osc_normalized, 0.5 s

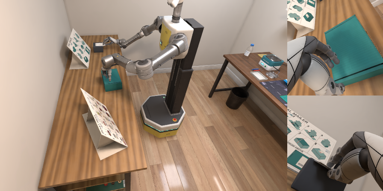R 616 -664 80, 88 -1 -47, 47 -2 88, 2, tips 17 39 135, 26 58 137, 7 58 136, -11 43 71. L 628 105 144, -5 14 -99, -26 95 15, 45, tips 14 -20 134, 26 -81 135, 7 -81 135, -11 -43 71. Base. Camera 654 1252 1022, -21 -69 -69, -97 24 6

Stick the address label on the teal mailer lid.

[0.000, 0.000, 0.000, 0.000, 0.000, 0.000, 1.00, 0.010, 0.123, -0.053, -0.018, -0.074, -0.029, -0.005, -0.053, -0.033, 0.000, -0.001, -0.018, 0.000, 0.000, 0.000, 0.000, 0.000, 0.000, 0.13, 0.000, 0.000, 0.000, 0.000, 0.000, 0.000, 0.000, 0.000, 0.000, 0.000, 0.000, 0.000, 0.000, 0.000, 0.000]
